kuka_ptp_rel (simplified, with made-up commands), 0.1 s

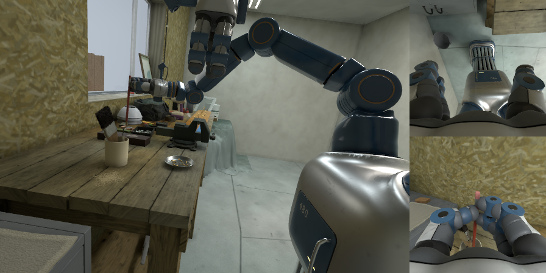R joints 15 51 -15 80 -58 -59 120, 721 -303 290, 92 38 1, 38 -92 -1, 0, tips 0 -10 108, 15 8 112, -16 7 112. L joints -25 24 -2 95 -19 70 122, 444 59 356, 0 0 -100, 0 -100 0, 115, tips 0 72 116, 15 -71 117, -15 -71 117. Torso joints 316. Camera 422 424 325, 4 -97 -24, -99 -7 13

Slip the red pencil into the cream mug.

R: PTP_REL {A1 0.22, A2 2.49, A3 0.35, A4 -3.83, A5 -0.01, A6 0.84, A7 1.04}
